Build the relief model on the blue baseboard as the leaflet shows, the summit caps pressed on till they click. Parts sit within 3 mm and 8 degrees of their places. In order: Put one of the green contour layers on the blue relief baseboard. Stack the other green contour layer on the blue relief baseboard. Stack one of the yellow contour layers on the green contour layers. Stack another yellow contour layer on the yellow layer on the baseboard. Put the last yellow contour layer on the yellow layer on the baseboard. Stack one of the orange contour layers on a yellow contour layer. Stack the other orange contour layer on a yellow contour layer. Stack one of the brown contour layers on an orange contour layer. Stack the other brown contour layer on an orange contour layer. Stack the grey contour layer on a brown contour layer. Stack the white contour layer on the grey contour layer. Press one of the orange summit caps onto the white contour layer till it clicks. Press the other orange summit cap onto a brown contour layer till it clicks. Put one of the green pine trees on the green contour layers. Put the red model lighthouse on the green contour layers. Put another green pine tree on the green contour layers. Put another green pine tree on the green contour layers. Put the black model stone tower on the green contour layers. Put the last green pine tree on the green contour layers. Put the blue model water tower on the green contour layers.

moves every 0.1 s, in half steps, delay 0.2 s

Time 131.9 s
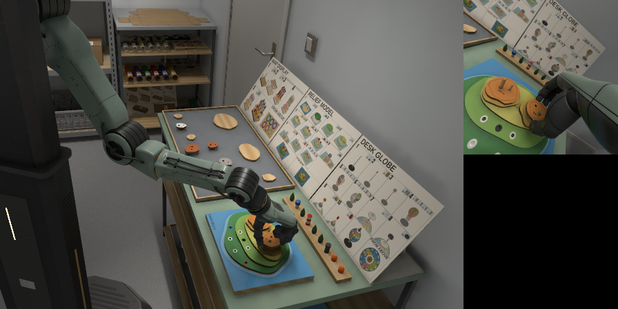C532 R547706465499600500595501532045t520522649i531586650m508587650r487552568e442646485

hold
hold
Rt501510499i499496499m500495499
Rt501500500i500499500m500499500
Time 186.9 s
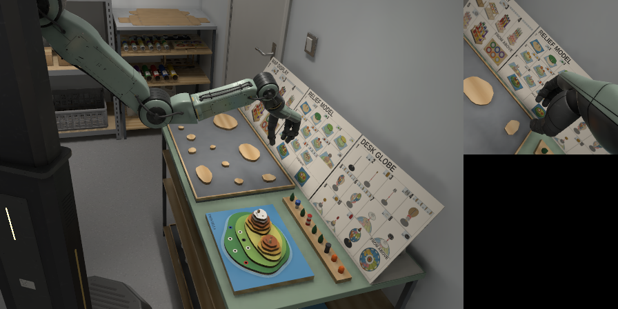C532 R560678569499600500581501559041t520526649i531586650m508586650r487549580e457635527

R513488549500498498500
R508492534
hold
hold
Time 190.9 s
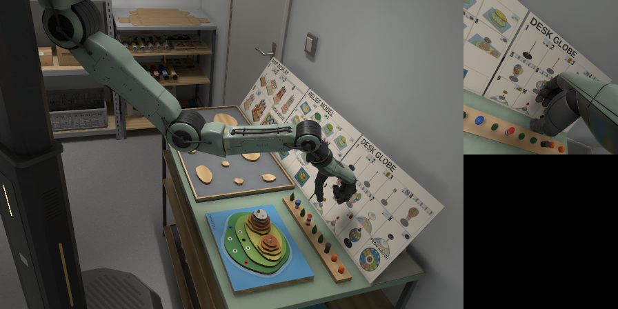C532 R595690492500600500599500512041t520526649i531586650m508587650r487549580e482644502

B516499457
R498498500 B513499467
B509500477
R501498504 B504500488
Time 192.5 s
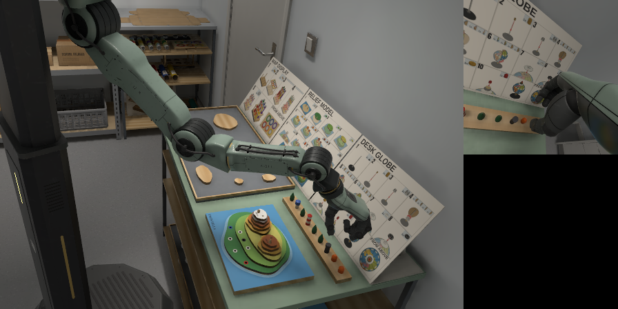C532 R597697465500600500600500496041t520526649i531586650m508587650r487549580e487645493

R499536496
R498520498
hold
hold
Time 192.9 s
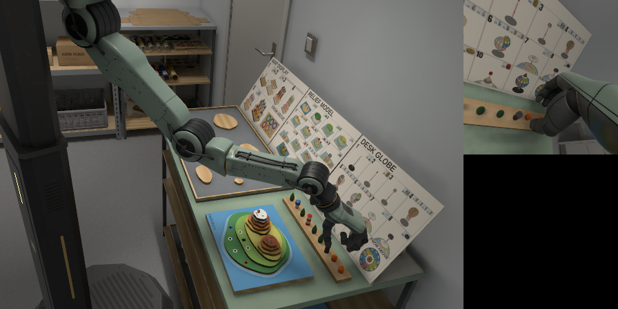C532 R596705464500600500600500496041t520526649i531586650m508587650r487549580e487644493

hold
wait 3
R498516502t500505500i499495500m500497500
R498534502t500506500i499494500m500495500
R498542502t500506500i500494500m500495500
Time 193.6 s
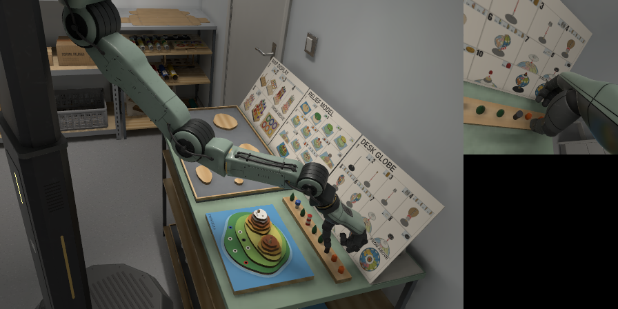C532 R596705464500600500600500496041t520526649i531586650m508586650r487549580e486645493

R500540502t500505500i500496500m500495500
R500534500t500503499i500497499m500499499
R500524500t500511497i499493498m500495498r500500498
R500512500t499500500i500499500m501500500r500499500
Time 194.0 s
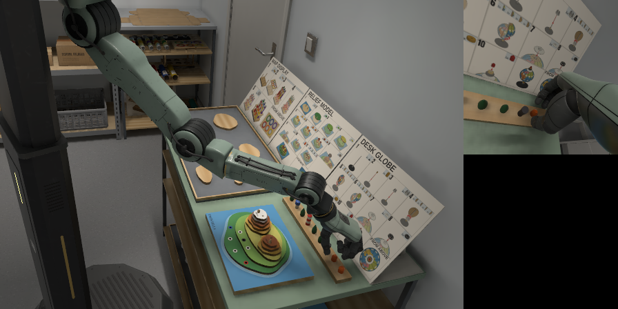C532 R596715464499600500600501496027t520534649i531579650m508580650r487549580e487644492

Rt500505499i500498500m500497500r500500499
Rt501509498i500496499m500495499r500500497
Rt500497501i500502501m500500501r500500501
Rt499495502i500501501m500501501r500500502
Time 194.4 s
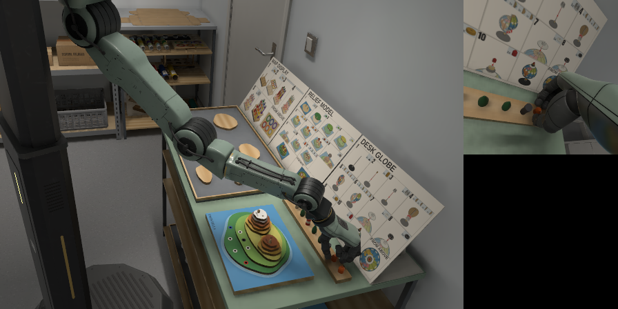C532 R596717464500600500600500496018t520539648i530575649m508577649r487548579e487643492

Ri500503501m500499501
Rt500498500m500496500
Rm500495500
Rm500495500
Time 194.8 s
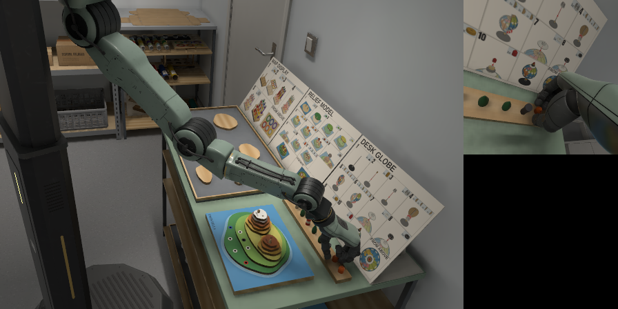C532 R596717464500600500600500496020t519537649i530576650m508575650r487548580e487643492

Rm500495500
Rm500495500
Rm500495500
Rm500495500
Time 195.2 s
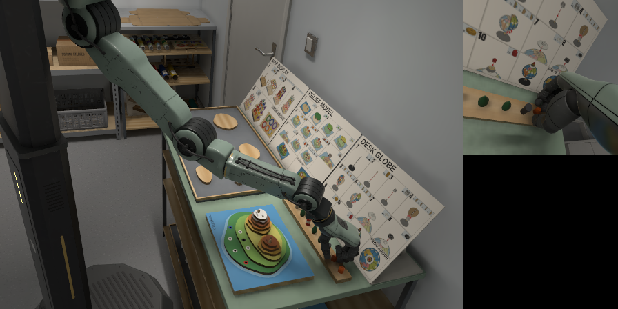C532 R596717464500600500600500496017t519536648i530577650m508569650r487548580e487643492

Rm500495500
Rt501508498i500495498m500497498r500500499
Rt500501500i500498500m500499500r499500500
Rt500503501i500496501m500500501r500500501
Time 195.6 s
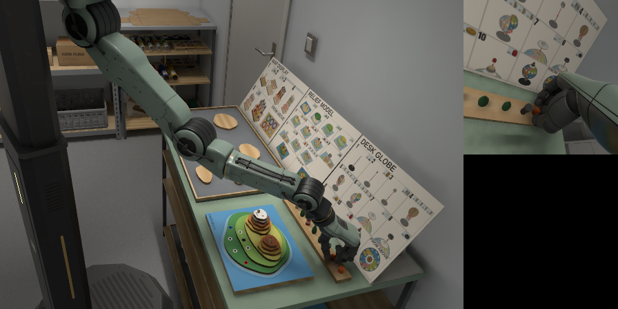C532 R596717464500600500600500496014t519537648i530576650m508563650r487548580e487643492

Ri500497501
Rt500504501i500494500m500499500r501500500
Rt500503499i500497499
Rt501511496i499494497m500495497r500500497
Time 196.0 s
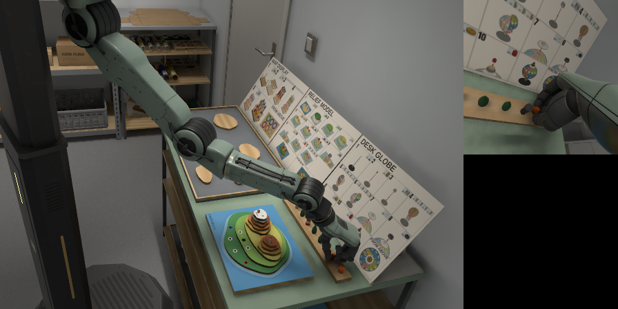C532 R596717464500600500600500496008t520540649i531572651m508562650r487548580e487643492

Rt502519493i498490496m499491495r500500496
R500498500t503522492i498487496m499491495
R500484500t504519493i498486495r500500496
R496466501i497485495
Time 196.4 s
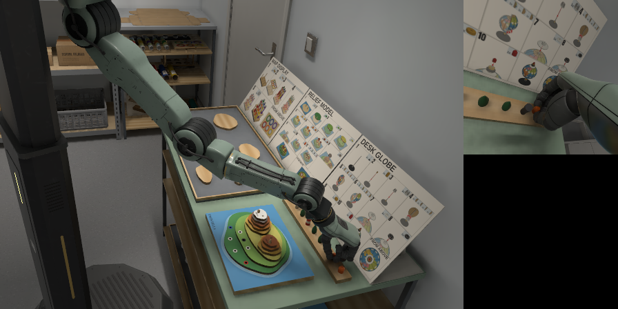C532 R596717464500600500600500496001t518544647i531572650m508556647r487548577e487643492

R484456507t505516495i496483494m499497499r500500497
R471454515r500500497
R455464522m500497499r500501497
R444476526t506517494m500497498r500501497
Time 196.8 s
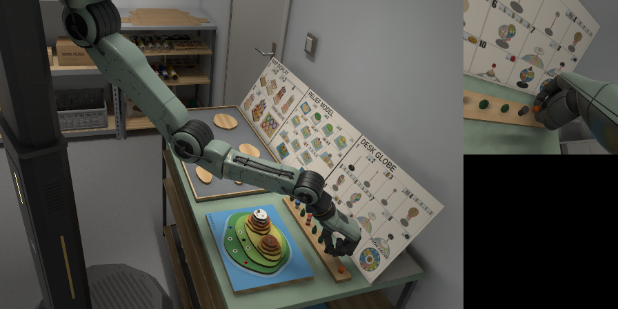C532 R594709465500600500600500496000t517546647i531573651m507554646r487548573e482649494

R438484529
R429484531t505519493i497482494m500496498r499501498
R422482536
R415478539
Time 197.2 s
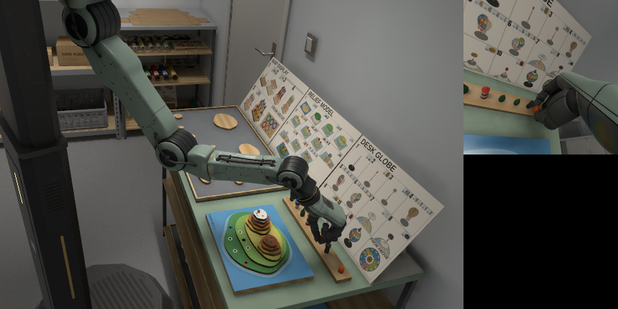C532 R581704471501600499600499496000t519545648i531573651m507554646r487549569e469661500

R411476542r500502499
R408476544
R409478542
R418480537502500502500
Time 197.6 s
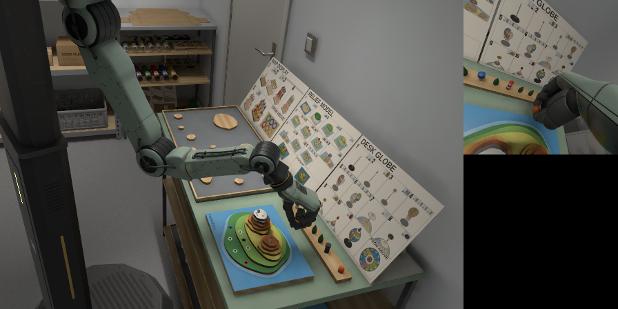C532 R562698480501600499600499496000t520545648i531573651m508554646r486551568e453671507

R426482535
R440488529
R453496524
R471500515
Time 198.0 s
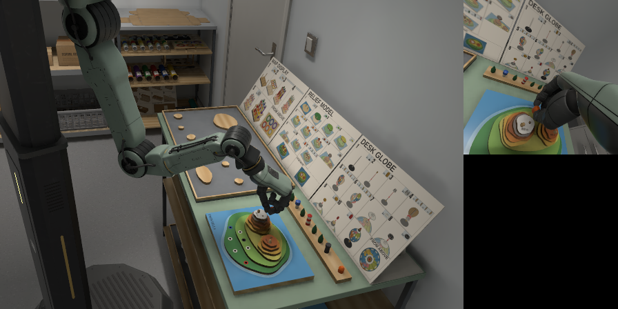C532 R544694487501600499600499495000t520545648i531573651m508554646r486552568e440676512

hold
hold
hold
R500500500
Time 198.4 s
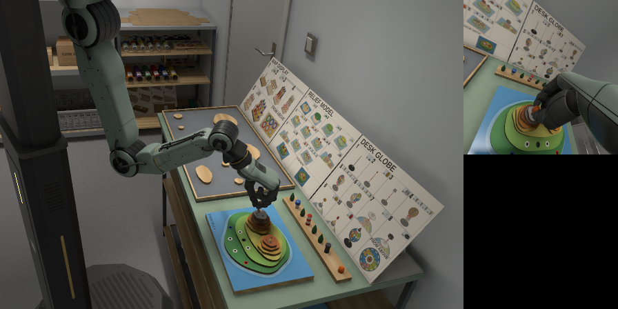C532 R539693490501600500600499495000t520545648i531573651m508554646r486552568e437677513

hold
hold
R496504497
R495508495
R496512497
